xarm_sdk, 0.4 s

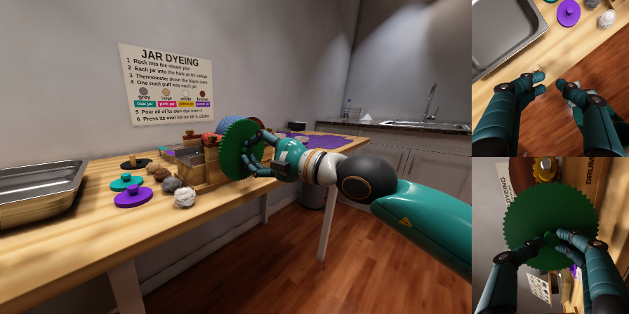R 560 -208 972, 94 33 -3, -3 -1 -100, 15, tips 0 -16 144, 12 17 146, -12 15 146. L 459 199 1060, 24 -10 -97, -38 -92 0, 15, tips 0 17 146, 12 -16 147, -12 -14 147. Base. Head -21 17. Camera 196 -33 1082, 89 -34 -30, -36 -93 0
right.set_servo_cartesian([559.5, -208.4, 972.1, -91.8, -0.1, -70.6])
right.set_gripper_position(101)
right.move_thumb(0.0, -16.0, 144.5)
right.move_index(11.5, 17.3, 146.2)
right.move_middle(-11.5, 14.9, 145.5)
left.set_servo_cartesian([458.5, 198.8, 1060.0, 179.9, -15.1, -22.6])
left.set_gripper_position(102)
left.move_thumb(0.0, 17.2, 145.7)
left.move_index(11.5, -16.1, 146.6)
left.move_middle(-11.5, -14.1, 147.0)
base.move(0.0, 0.0, 0.0)
head.move(-21.0, 17.2)

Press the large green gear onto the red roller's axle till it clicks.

right.set_servo_cartesian([559.4, -208.5, 972.7, -91.7, -0.1, -70.6])
right.set_gripper_position(2)
right.move_thumb(0.0, 9.0, 132.2)
right.move_index(11.5, -6.6, 135.2)
right.move_middle(-11.5, -4.9, 136.6)
left.set_servo_cartesian([511.9, 116.2, 1059.7, 173.0, -23.9, -7.3])
left.set_gripper_position(0)
left.move_thumb(0.0, 7.5, 145.7)
left.move_index(11.5, -8.4, 146.6)
left.move_middle(-11.5, -4.9, 147.1)
base.move(0.1, 0.0, 0.0)
